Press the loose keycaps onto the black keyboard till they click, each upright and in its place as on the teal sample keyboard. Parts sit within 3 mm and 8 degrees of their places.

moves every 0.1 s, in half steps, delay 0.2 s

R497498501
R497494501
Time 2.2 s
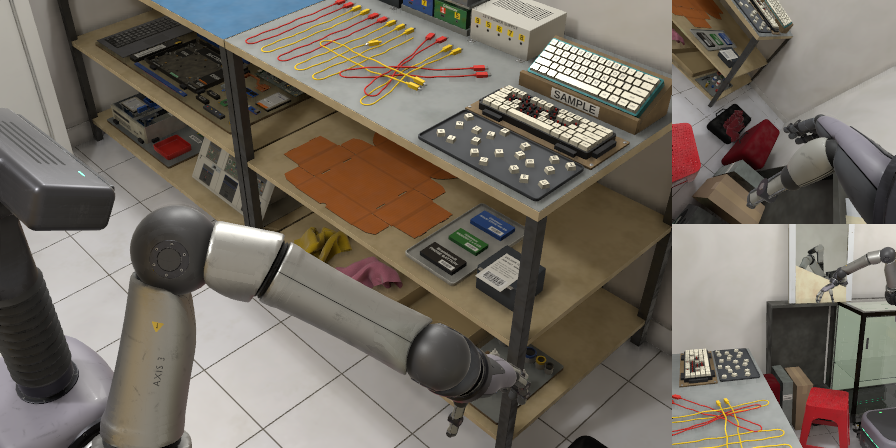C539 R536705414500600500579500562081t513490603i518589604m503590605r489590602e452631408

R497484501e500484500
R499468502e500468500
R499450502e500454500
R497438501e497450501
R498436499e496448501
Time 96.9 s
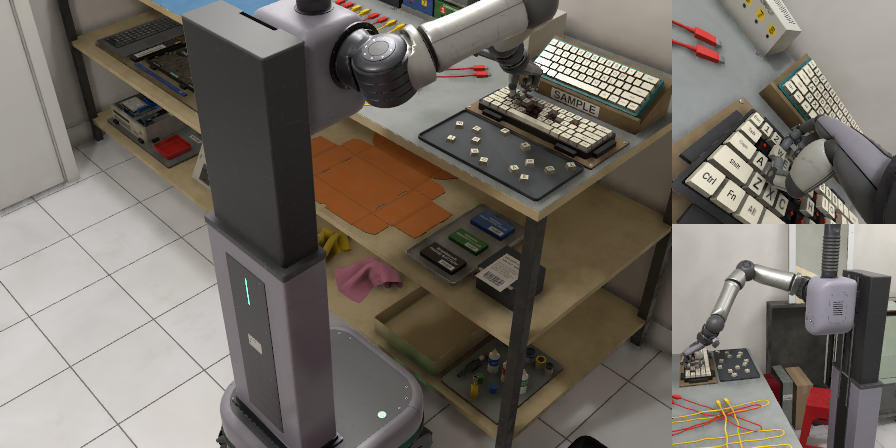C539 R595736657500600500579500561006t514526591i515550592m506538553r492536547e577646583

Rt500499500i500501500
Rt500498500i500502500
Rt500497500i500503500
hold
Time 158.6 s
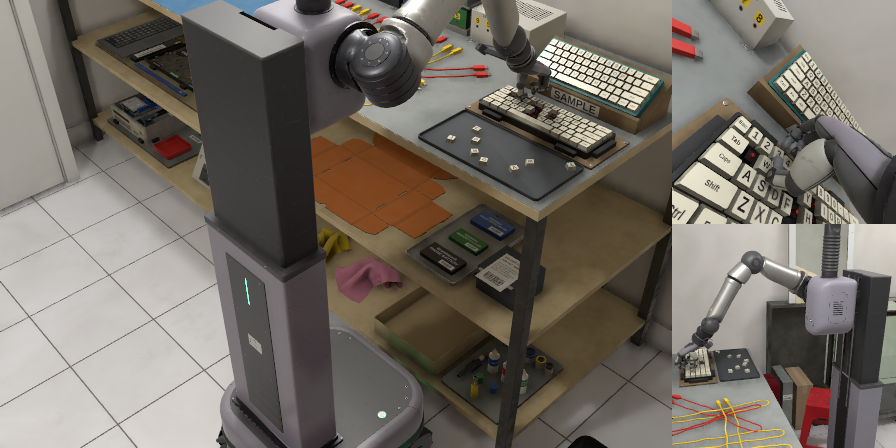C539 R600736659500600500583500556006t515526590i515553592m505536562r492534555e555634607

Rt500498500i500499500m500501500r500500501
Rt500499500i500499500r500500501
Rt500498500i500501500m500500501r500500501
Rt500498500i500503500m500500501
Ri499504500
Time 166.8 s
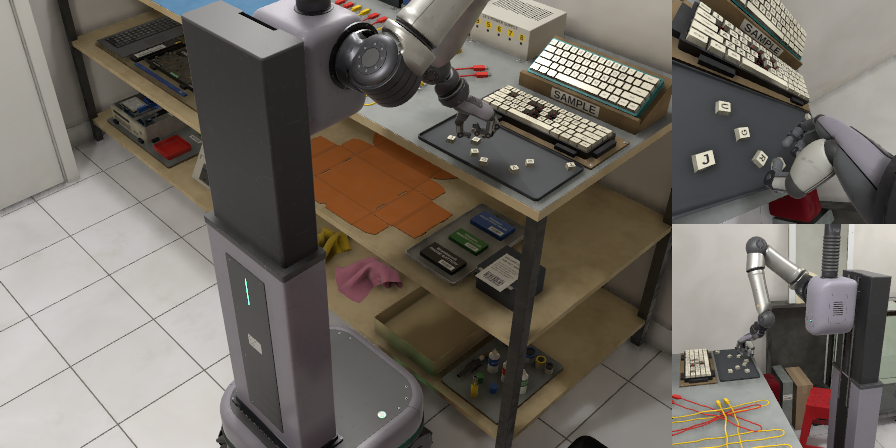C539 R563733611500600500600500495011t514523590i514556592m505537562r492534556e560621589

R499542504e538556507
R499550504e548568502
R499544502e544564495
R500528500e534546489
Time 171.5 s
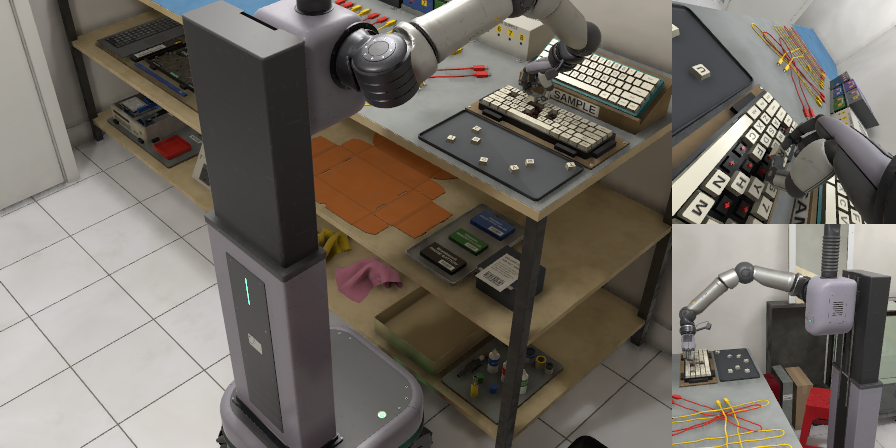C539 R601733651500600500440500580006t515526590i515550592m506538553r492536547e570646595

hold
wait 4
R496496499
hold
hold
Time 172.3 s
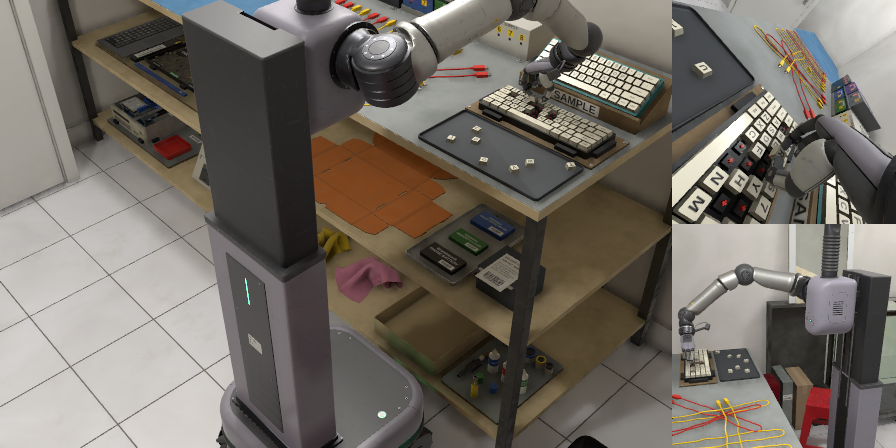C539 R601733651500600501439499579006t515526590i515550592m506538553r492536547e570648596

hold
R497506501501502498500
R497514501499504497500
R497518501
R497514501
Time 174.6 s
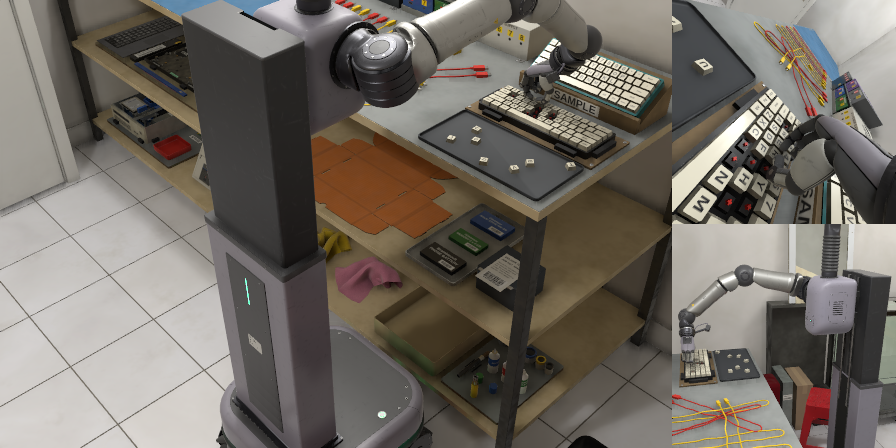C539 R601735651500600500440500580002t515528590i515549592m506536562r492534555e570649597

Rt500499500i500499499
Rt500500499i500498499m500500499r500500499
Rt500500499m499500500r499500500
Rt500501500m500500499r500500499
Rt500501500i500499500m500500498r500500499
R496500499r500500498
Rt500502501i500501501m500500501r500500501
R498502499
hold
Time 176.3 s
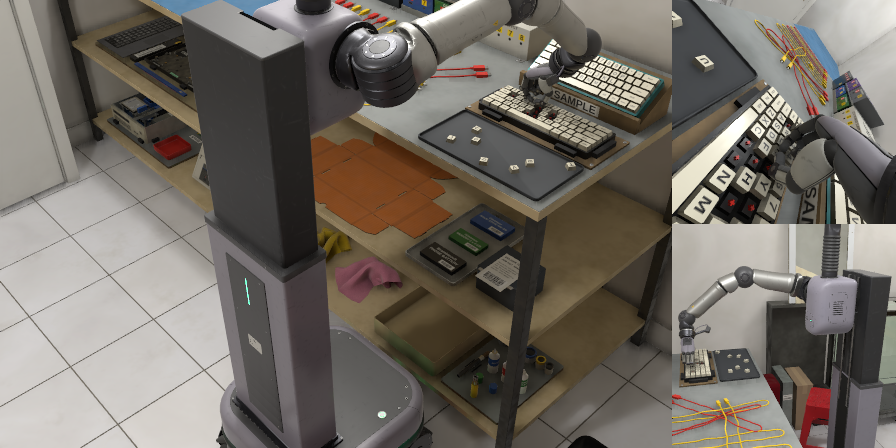C539 R601736651500600500440500580000t515532590i516547591m505537562r492534555e570651597

R499536497t500499501
Rt500500501i499500502m500500499r500500499
Ri500500502m500500498r500500498
hold
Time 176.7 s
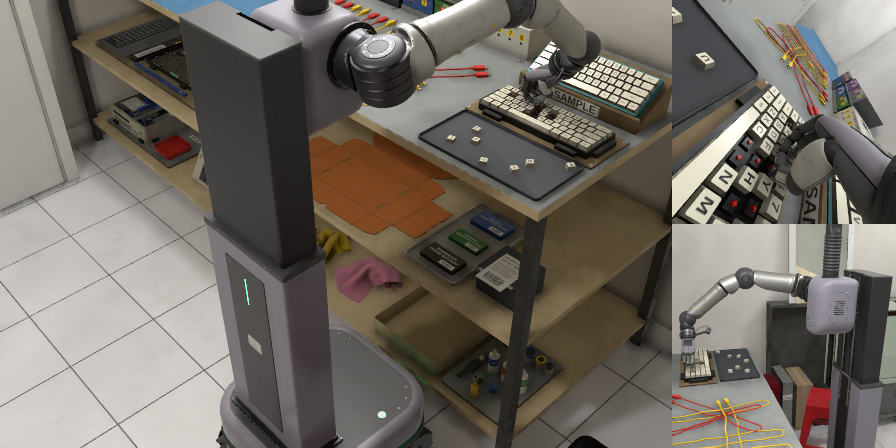C539 R601737651500600501440499580000t514531588i516547589m505537562r492534555e571652597

Rm500500498r500500498
R499530497
R499516497t500498503i499502503
R499498497t500495503i499506503m500500502r500500502
R499484497t500492503i498509503r500500503
R495472496i498510503
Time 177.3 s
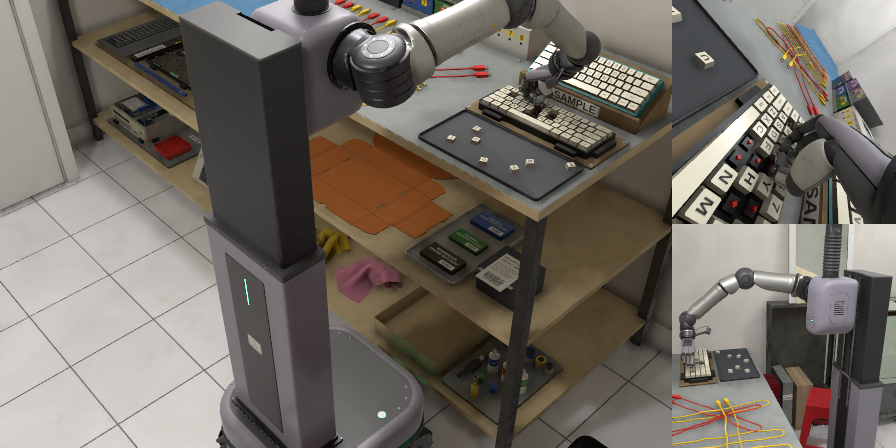C539 R601737651500600501440499580000t514531588i516547588m506537559r492534553e571652597

R474466484501496498500t500493501m500500502e497450484
R447468464501490498500t500498500i500502500e495430473
R415478440500484500500e491414461
R393488421500478500500e485412459
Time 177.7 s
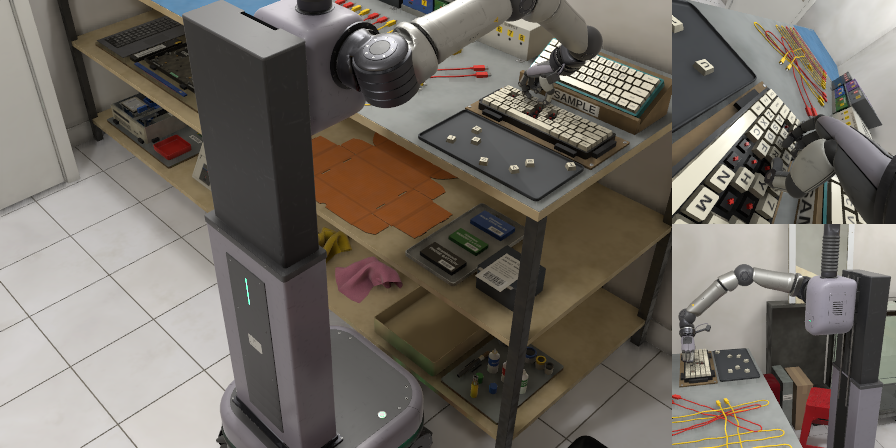C539 R601734650500600500440500580011t514523591i514556592m506537562r492534556e570647596

R379496412500476500500e476416466
R376498408500474500500e476428468
R387498419497478501500e479444469
R406498432497482501500
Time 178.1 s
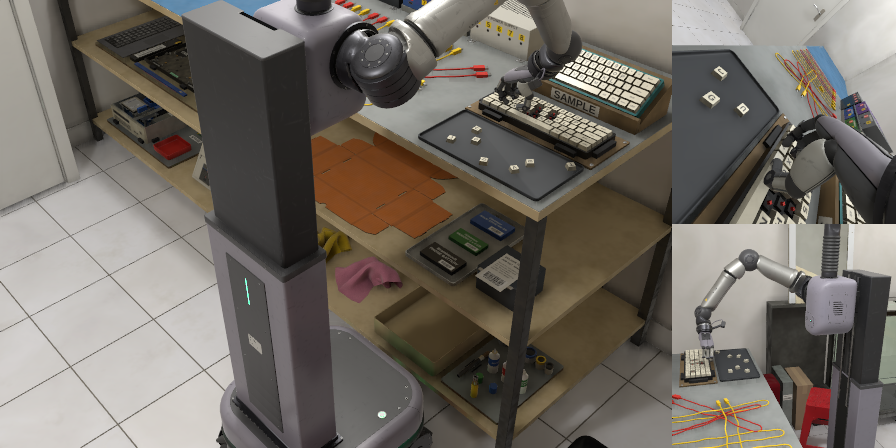C539 R584732637500600501431500572011t514523590i515556591m506537563r492534556e568632589

R436502453499488502500
R461506471499492502500
R481506487
R491506495
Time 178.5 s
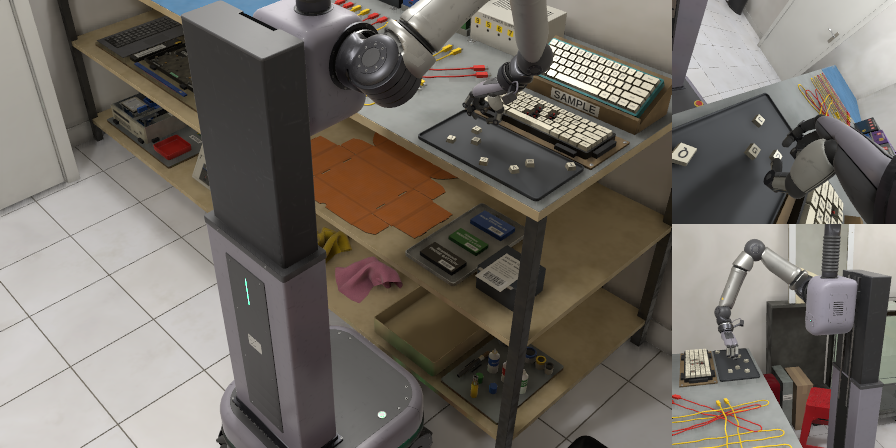C539 R567731624500600501423500564011t514523590i515556591m506537563r492534556e565623584

hold
hold
hold
hold
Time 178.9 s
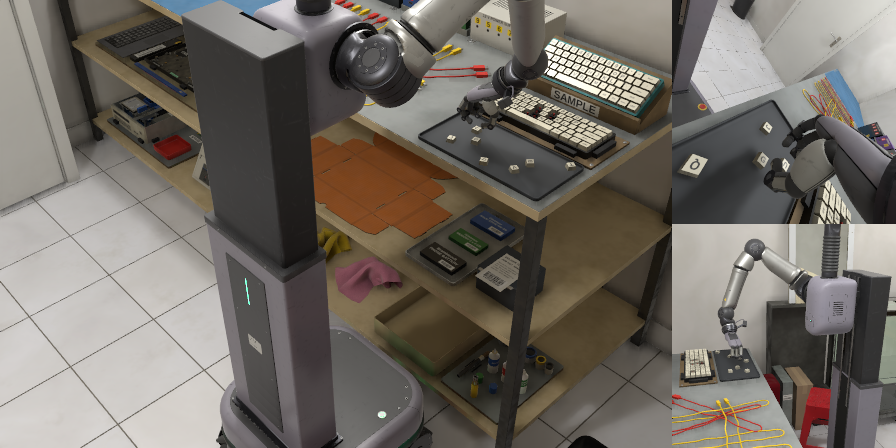C539 R565733623500600500422500562011t514523590i515556591m506537563r492534556e565623583

hold
R499500502
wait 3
R497520501501498498500
R497540501
R499550502
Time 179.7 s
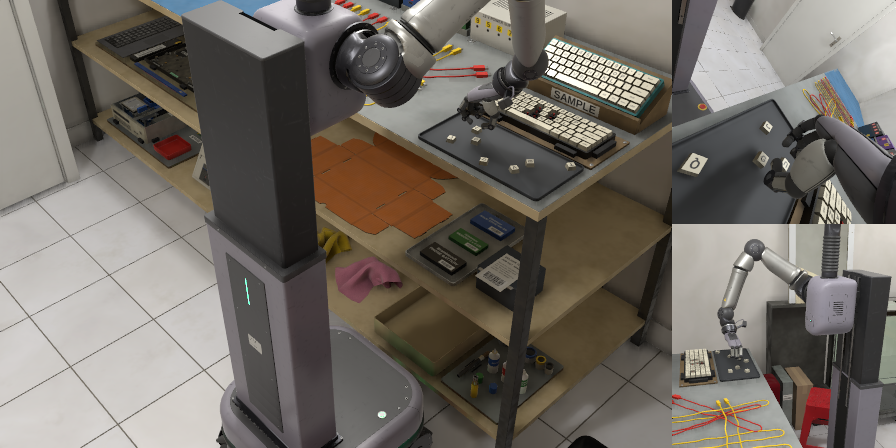C539 R565733623500600500422500562011t514523590i515556591m506537563r492534556e565624584

R499542502
R497528501
R496516501t500504500i500496500
Rt500505500i500495500
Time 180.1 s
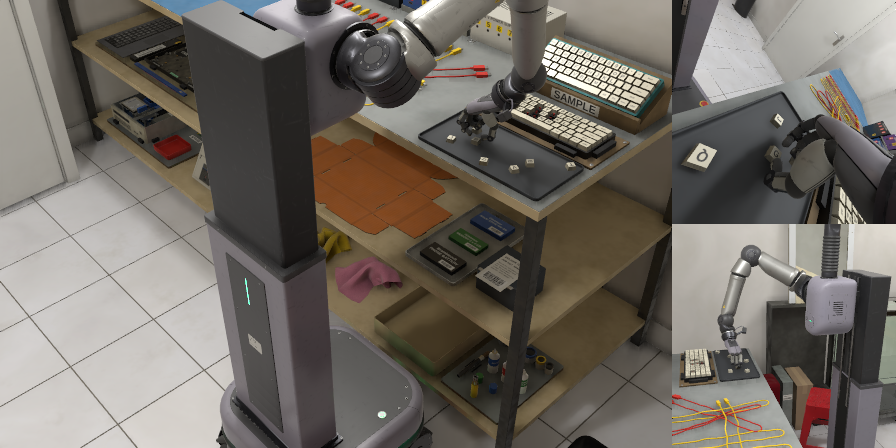C539 R566741623500600500421500562011t514523590i515556591m506537563r492534556e568629585

hold
Ri500497500
Rt500497500i500499500
Rt500500499i500497499m500500499r500500499
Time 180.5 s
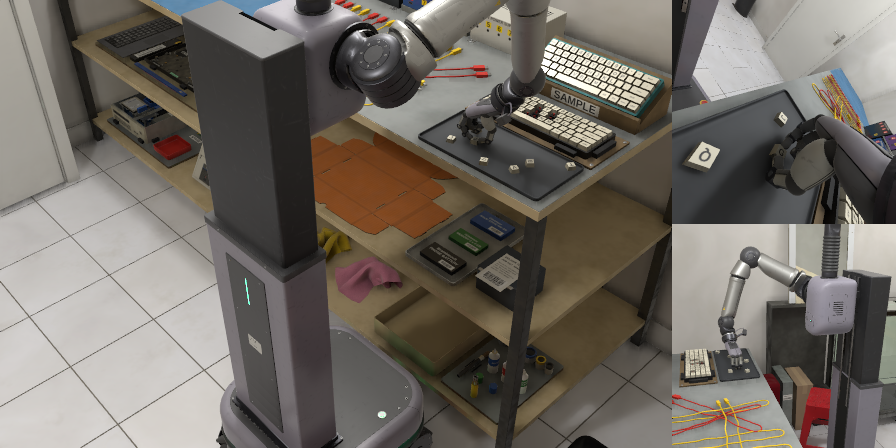C539 R565742623500600500421500562005t514527591i515552592m506537563r492534556e569631586

Rt501503498i501495498m500500497r500500497
Rt501506497i501494497
Rm500500497
Rt500506498i501494497m500500497r500500498
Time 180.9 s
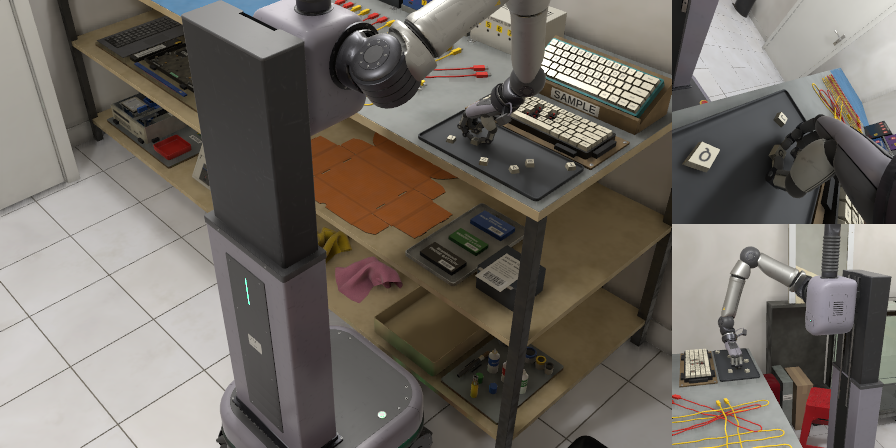C539 R565742623500600500421500562005t515526590i515551591m506537561r492534554e569631586

Rr500500498
Rm500500497r500500498
Rr500500498
hold
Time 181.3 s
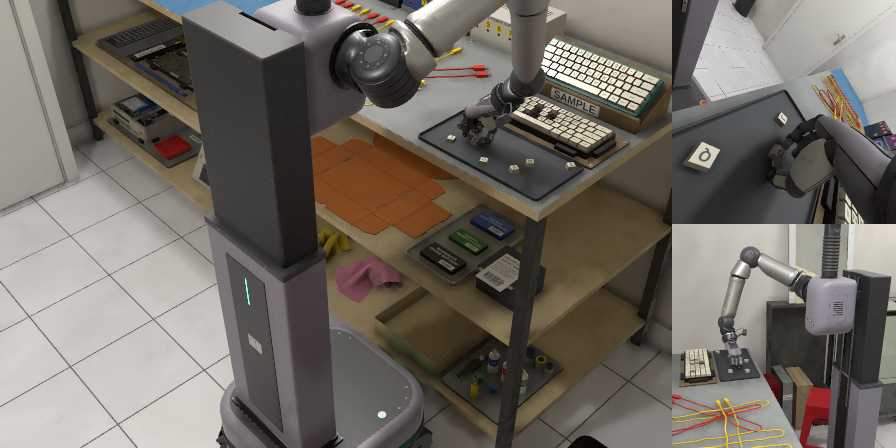C539 R565742623500600500421500562005t515526590i515551591m506537558r492534551e569631586

Rm500500498r500500498
R499496502
R499490502
R498476499i501493497m500501498r500501498
R500462500500504500500e489472490
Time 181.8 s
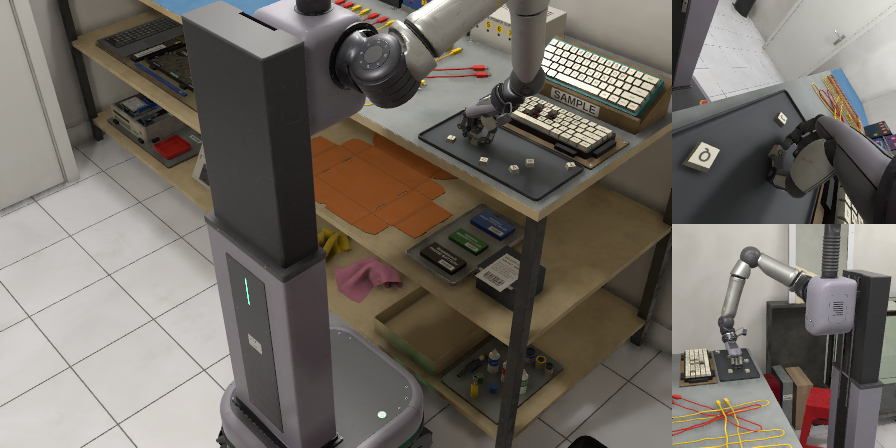C539 R565742623500600500421500562005t514526590i515551591m506537555r492534549e569631586

R510450508500520500500e487462478
R526446516500542500500e487462470
R547460528500570500500t501507497r500501500e497474463
R564478534500592500500e509490457
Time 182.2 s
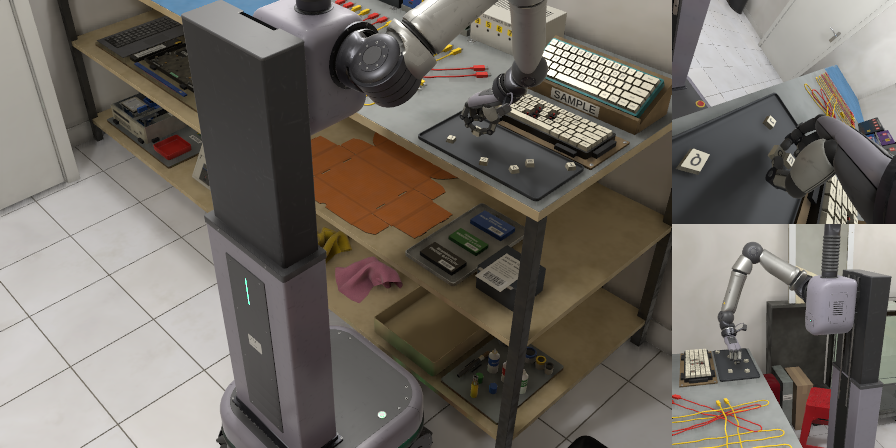C539 R567735624500600500426500567006t514526591i515550591m506538553r492535547e567627584

R573494539500606500500e522508451
R577498541500608500500e535524434
R567500539500598500500
R556500533499588502500e567596373
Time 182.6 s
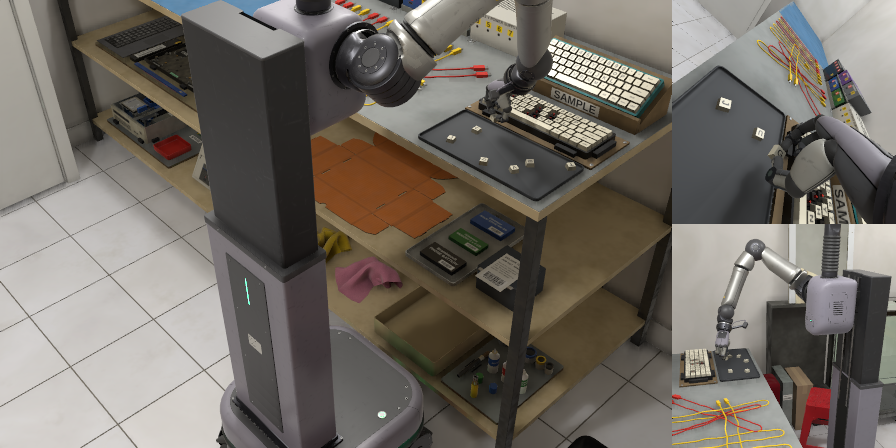C539 R578732630500600500472500596006t515526591i515550592m506538553r492536547e568624577

R556500529497584501500e562618380
R570496530499594497500e545610423
R578494532499600496500
R568494535501594496500
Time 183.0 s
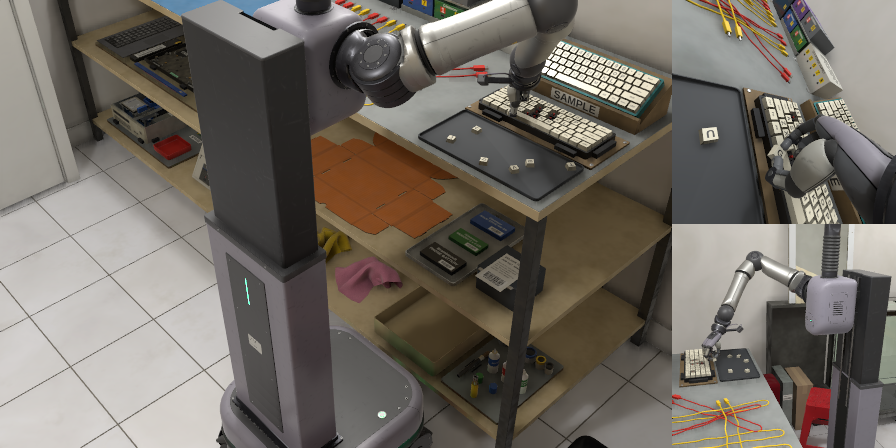C539 R588732636498600499527501596006t515526591i515550591m506538553r492536547e578637560

R552498532501576496500
R533504520501552498500
R519506511501530498500
R507506505
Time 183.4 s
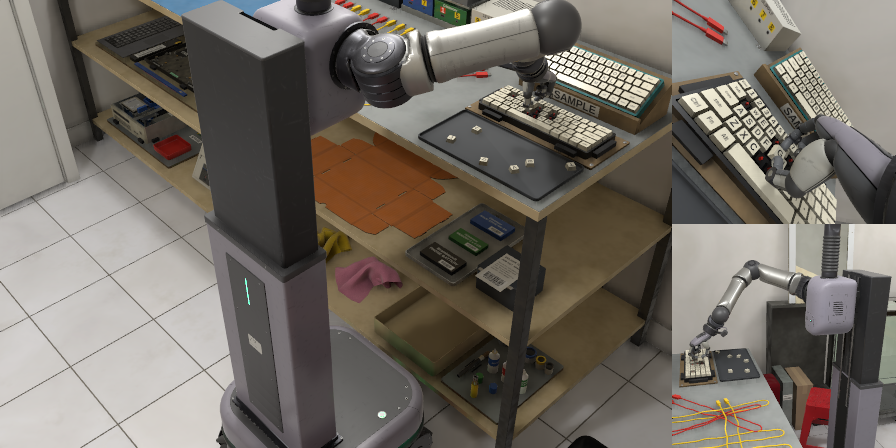C539 R600732642499600500573501569006t515526591i515550591m506538553r492536547e581647560

hold
R497502501
R497500501
hold
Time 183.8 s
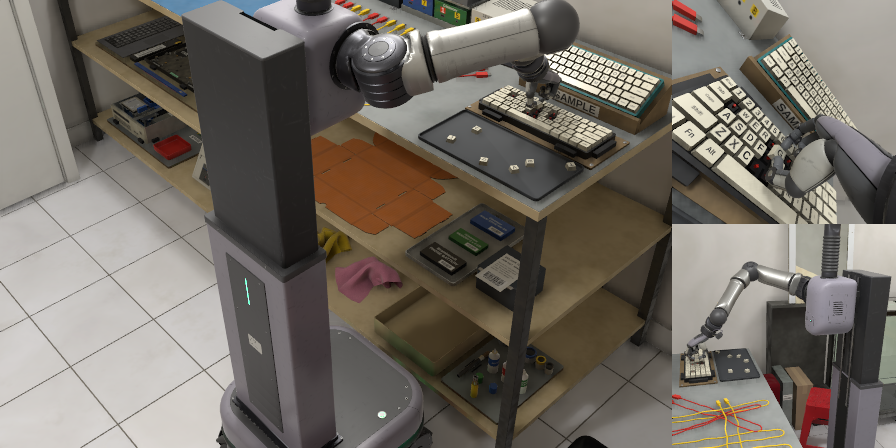C539 R602733643500600500579500562006t515526591i515550591m506538553r492536547e581648564

hold
R496506499500496500500
R496512499500494500500
R496516499
R498514499
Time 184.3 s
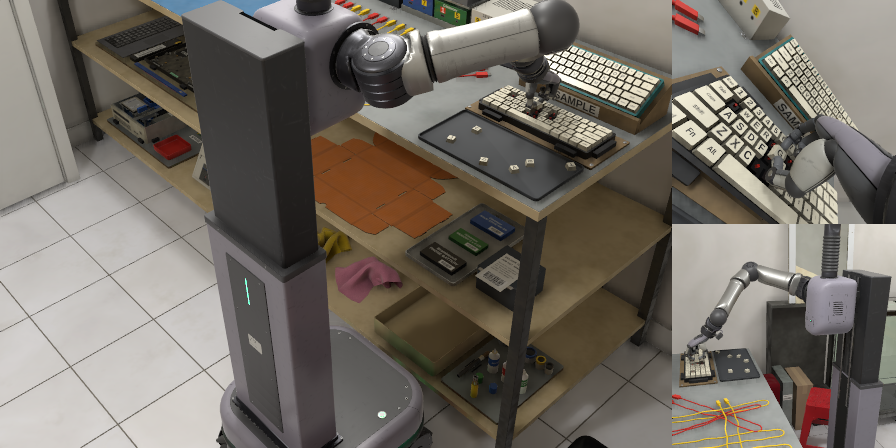C539 R602734642500600500578500563006t515526591i515550591m506538553r492536547e581649564

R497510501
Rt500505498i501495498
R497502501t500502499i500498499
Rt500499500i500501500
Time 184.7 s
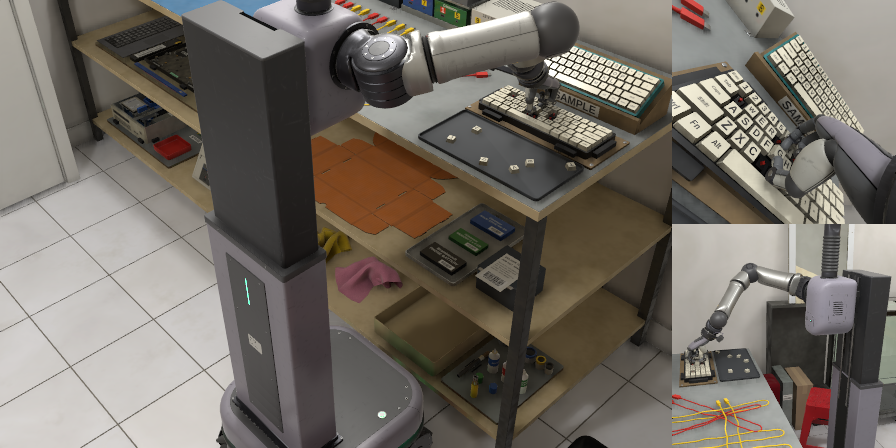C539 R602736642500600500577500564006t515526591i515550592m506538553r492536547e582650564

Rt500498500i500502500
Rt500497500i500503500
hold
Rt500499500i500503500m500499504r500499503
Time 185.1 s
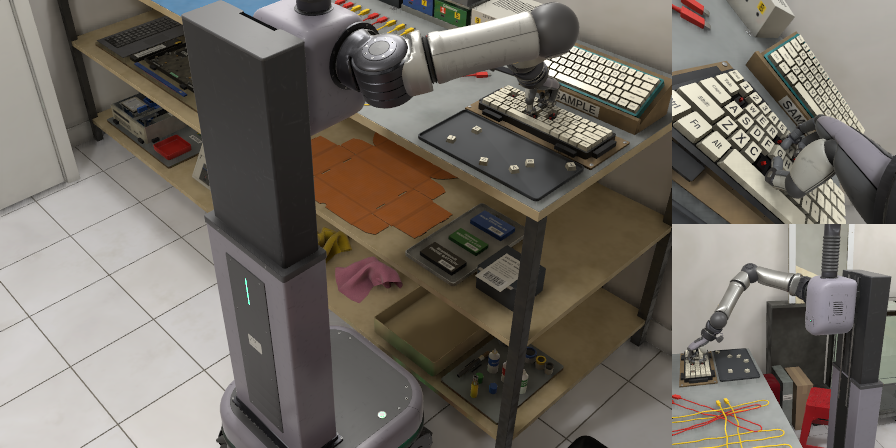C539 R602737642500600500577500564007t515525591i515552592m506538553r492536547e582650564

Rm500500505r500498505
Rt500501500m500500505r500498506
Rm500500505r500499505
Rm500499504
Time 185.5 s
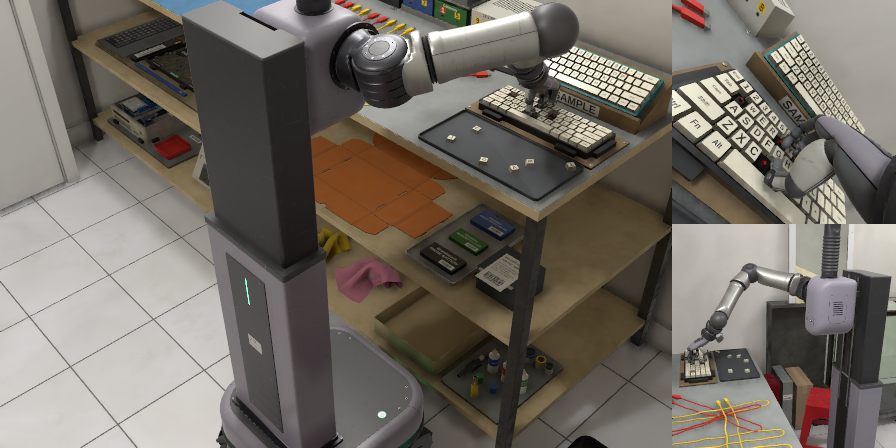C539 R602737642500600500577500564010t515523590i515555592m506537557r492534551e582650564

Rm500499503r500500502
R497496501
R496490499m500500501
R496486499499498497500t500504500i500496500
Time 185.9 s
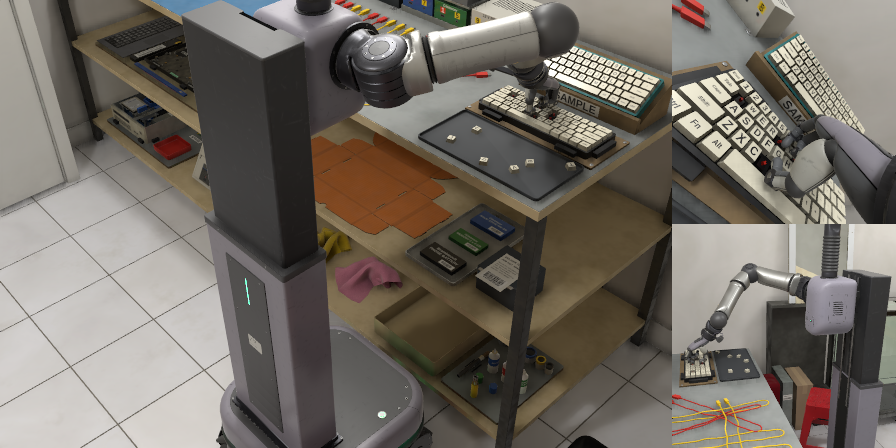C539 R602737642500600500577500564009t515524590i515555592m506536561r492534555e582650564

R496486499i500495500
Rt500504500i500495500
R498496499500500500500i500495500
hold
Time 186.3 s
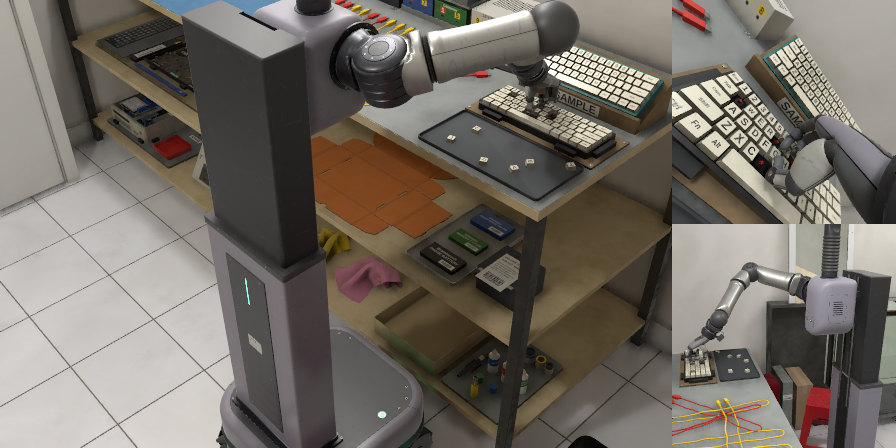C539 R602735642501600500576500565004t515527591i515551592m506536562r492534555e582649564

Rt500501500
R497498501t500503500
Rt500500499i500498499
Rt500500499m500500499r500500499
Rt500500499i500499500m499500500r500500501
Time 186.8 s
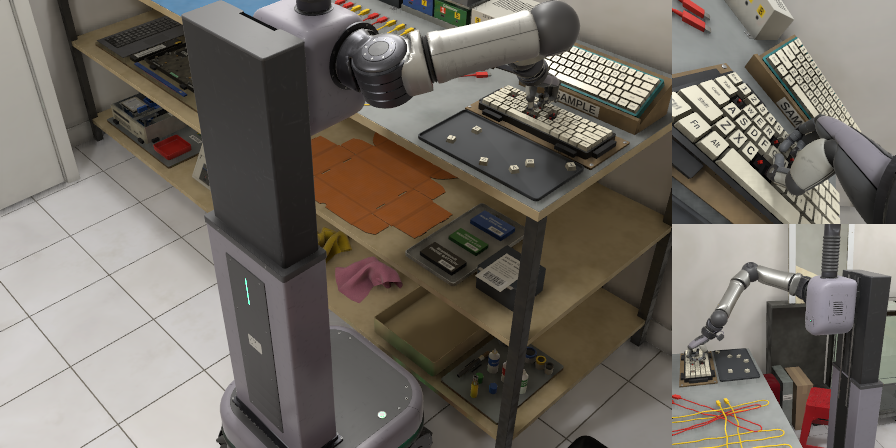C539 R602735642500600500576500564000t515530591i515547592m506536562r492534555e582649564

Rt500502500i500501500
R497500501t500502501r500500501
R497502501i500501500m500500501
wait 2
R498500499
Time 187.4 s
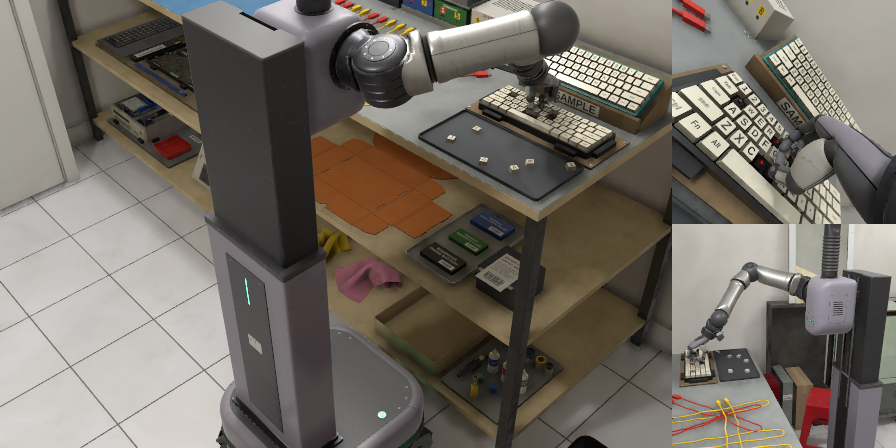C539 R602735642500600500576500564000t515531591i516547591m505536562r492534556e582649564

R498502499
R498508499
R497514501
R497520501
R496524501
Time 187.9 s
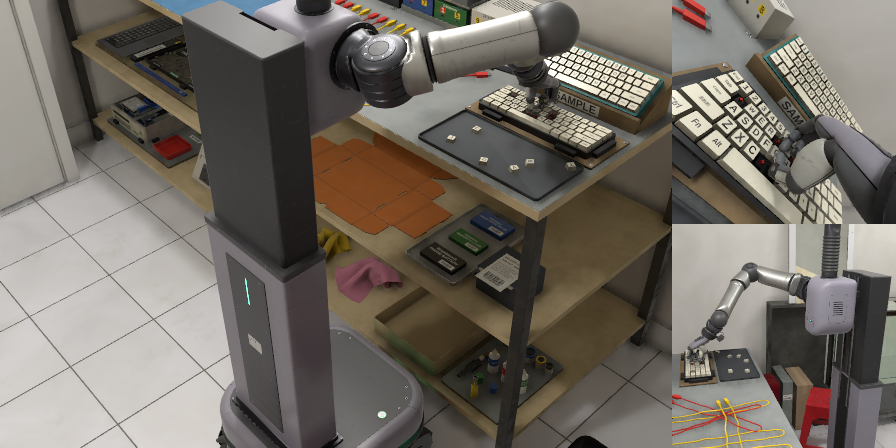C539 R602736642500600500576500564000t515531591i516547591m505536563r492534556e582650564

R496530499
R497534497t500498501
R499534497t500498502m500500499r500500499
Rm500500498r500500498
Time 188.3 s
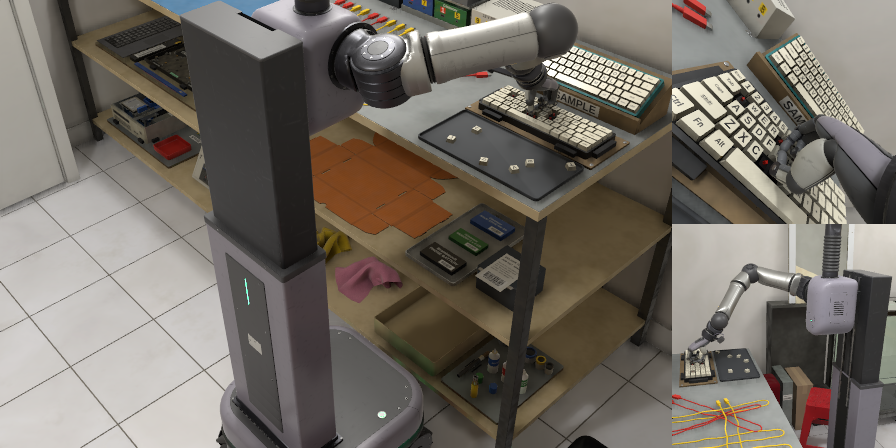C539 R601737642501600501576499564000t514534588i516545589m505536562r492534556e582651565

Ri499502503
Rm500500498r500500498
hold
R499528497r500501499
R499514497t500496503i499504503
R499498497t500492503i498508503m500500501r500500501
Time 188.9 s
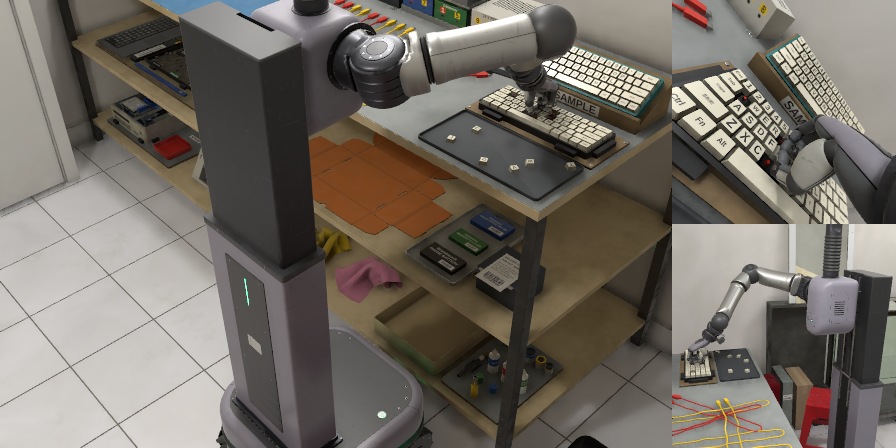C539 R601738642502600501576498564000t514534587i516545588m505536560r492534553e582652565

R499484497t500489503i498510503m500500502r500499503
R496470492497498501500t500489503i498511503
R491464473500486500500i499507502m500500502
R484466445500472500500t500498501i500502501
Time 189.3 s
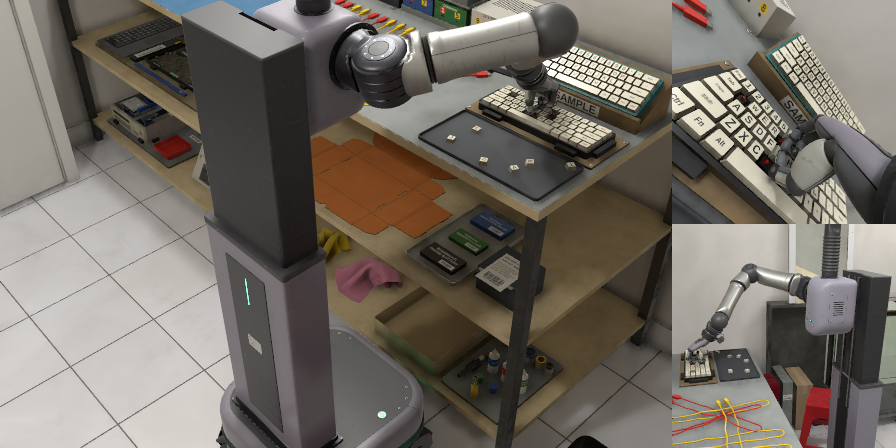C539 R602737642500600500576500564002t514528589i515551590m505536561r492534554e582650564

R474480408500454500500
R467490380498440499500
R461498373499434502500
R458500381499434502500e458472391
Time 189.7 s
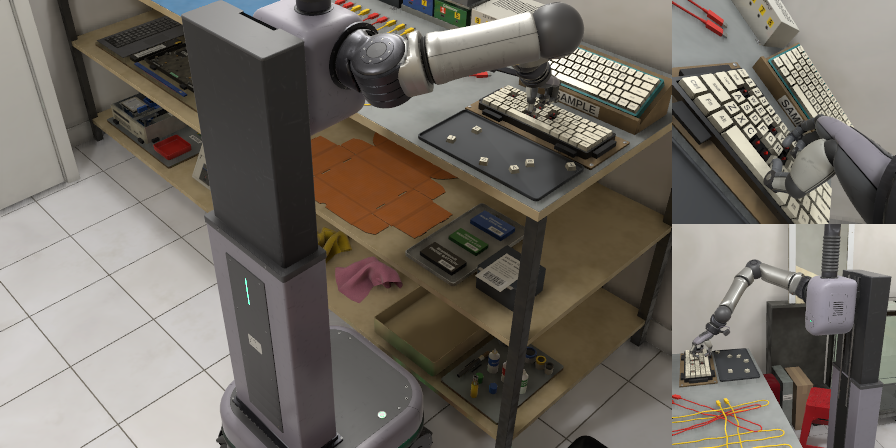C539 R600732634501600500566500575011t514523591i515557592m505536562r492533556e581646553

R461500401501442503500e461444443
R477498422500458500500e468444471
R488496438499470497500e472486454
R491498448499476497500
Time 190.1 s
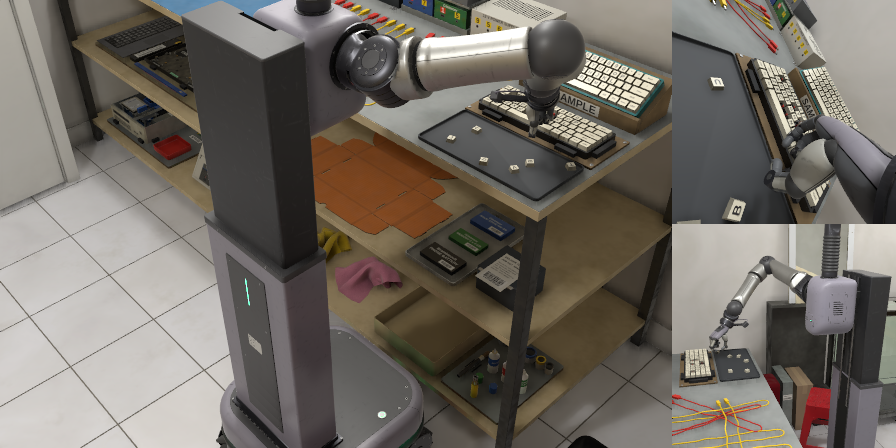C539 R593732612500600500532500595011t514523591i515556592m505536563r492533556e575642533

R485502459500478500500
R486506469499482502500
R491506484499488502500
hold
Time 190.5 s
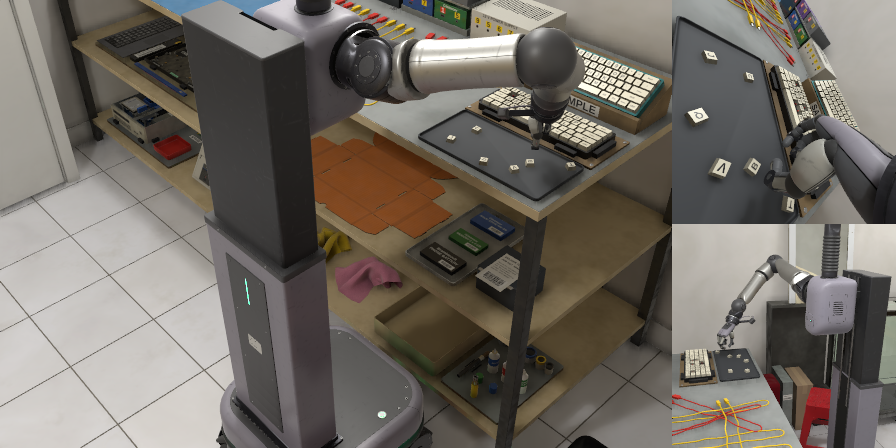C539 R591731602501600500516500599011t514523591i515556592m505536563r492533556e570644522

hold
hold
hold
R497524501
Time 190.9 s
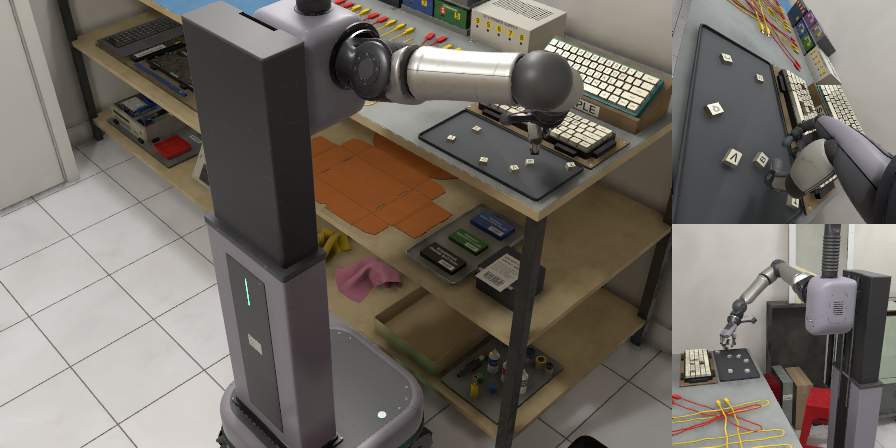C539 R590732600500600500511500599011t514523591i515556592m505536563r492533556e568648518

R499546502
R499554502
R501544503
R499528502
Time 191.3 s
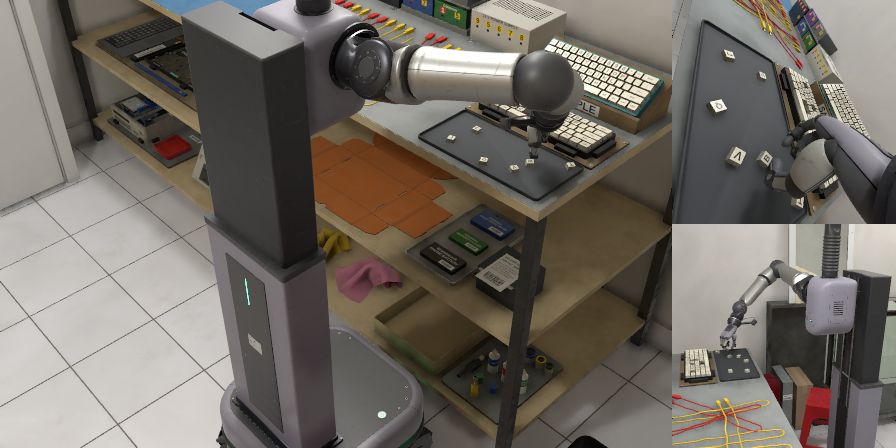C539 R590736600500600500511500599011t514523591i515556592m505536563r492533556e570649520

R497516501t500505500i500496500
R497506501501500498500i500495500
Ri500495500
hold
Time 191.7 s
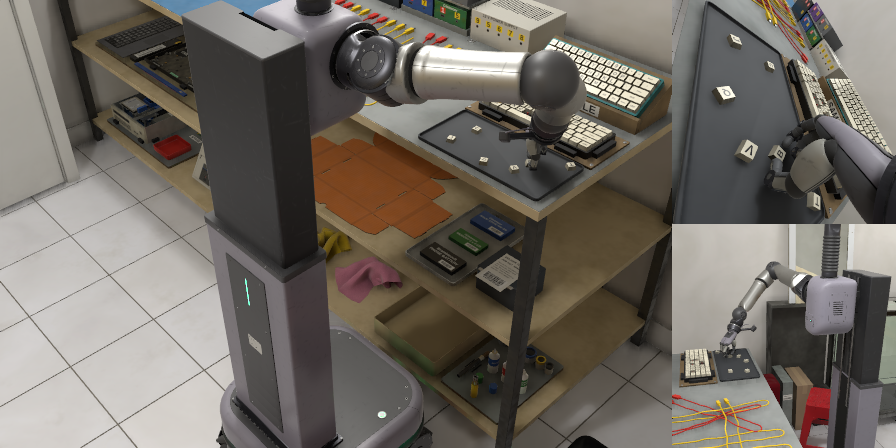C539 R591742600500600500511500599010t514523591i515556592m505536563r492533556e572650523

Rt500498499i500499499
Rt501500498i501496498m500500499r500501499
Rt501503497i501494497m500500497r500500497
Rt501505497
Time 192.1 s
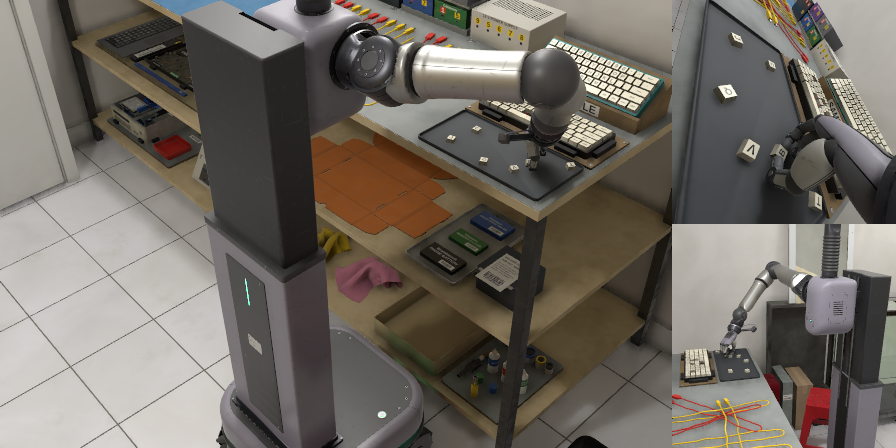C539 R591743600500600500511500599005t514526591i515552592m505536563r492533556e572650523

Rt500507498i501494498m500500497r500500497
Rm500500497r500500498
Rr500500498
Rm500500497r500500498
